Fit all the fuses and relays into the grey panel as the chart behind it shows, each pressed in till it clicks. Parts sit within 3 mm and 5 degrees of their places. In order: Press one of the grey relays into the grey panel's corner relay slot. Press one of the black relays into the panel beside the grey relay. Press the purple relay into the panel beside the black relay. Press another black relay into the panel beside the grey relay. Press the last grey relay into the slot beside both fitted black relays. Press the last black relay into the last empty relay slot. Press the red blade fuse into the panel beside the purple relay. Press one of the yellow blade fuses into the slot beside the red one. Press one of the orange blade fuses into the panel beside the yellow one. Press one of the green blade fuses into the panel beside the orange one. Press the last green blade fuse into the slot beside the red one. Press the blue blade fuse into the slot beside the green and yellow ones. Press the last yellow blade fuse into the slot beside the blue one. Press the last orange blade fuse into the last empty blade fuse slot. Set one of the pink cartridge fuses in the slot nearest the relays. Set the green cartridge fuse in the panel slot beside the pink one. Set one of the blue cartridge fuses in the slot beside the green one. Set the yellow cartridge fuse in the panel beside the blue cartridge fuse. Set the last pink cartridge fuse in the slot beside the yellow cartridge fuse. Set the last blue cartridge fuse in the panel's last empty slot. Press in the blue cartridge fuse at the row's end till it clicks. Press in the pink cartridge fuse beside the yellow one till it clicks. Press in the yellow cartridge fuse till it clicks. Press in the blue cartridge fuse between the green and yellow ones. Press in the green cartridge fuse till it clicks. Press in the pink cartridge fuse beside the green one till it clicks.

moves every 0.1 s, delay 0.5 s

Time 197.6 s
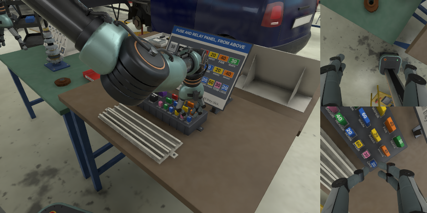C537 R532624403507599509596491526019t500481645i512518646m488517646e490544331 L321592499500600500595500470126t500575645i512426647m488426647e300559426

R499499502497485501500t500505500i500495500m500496500
R500499501497485501500t500505500i500495500m500496500
R499500501497485501500t500505500i500495500m500496500
R499500502497485501500i500495500m500495500
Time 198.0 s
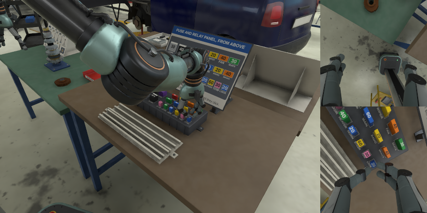C537 R533625404504600508591493540009t500487645i512513646m488513646e490545334 L321592499500600500595500470126t500575645i512426647m488426647e300559426

R499499502497485500500t500501500i500499500m500499500
R500500502497487500500t500505498i500496499m500497499
R500503500498492500500t500510495i500492496m500493497
R499505499t500515492i500488494m500489495
